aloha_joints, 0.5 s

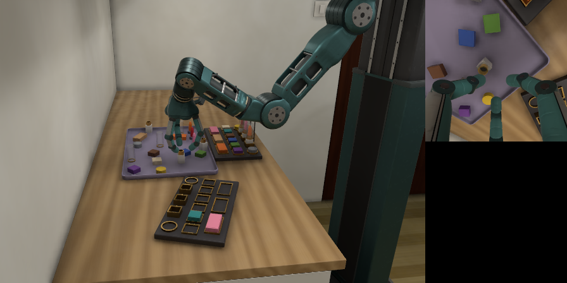R joints 7 34 91 -43 -111 -118, 531 -123 74, 0 0 -100, -1 100 0, 38, tips 0 -28 152, 23 13 152, -24 14 152. Torso joints 598. Base. Camera 851 878 510, -36 -86 -37, -93 38 2
[0.117, 0.585, 1.581, -0.755, -1.944, -2.063, 0.26, 0.000, -0.028, 0.152, 0.023, 0.013, 0.152, -0.024, 0.014, 0.152, 0.598, 0.000, 0.000, 0.000]

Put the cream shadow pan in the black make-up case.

[0.186, 0.894, 0.897, -0.725, -1.866, -1.561, 0.28, 0.000, -0.029, 0.153, 0.026, 0.015, 0.152, -0.025, 0.015, 0.152, 0.598, 0.000, 0.000, 0.000]
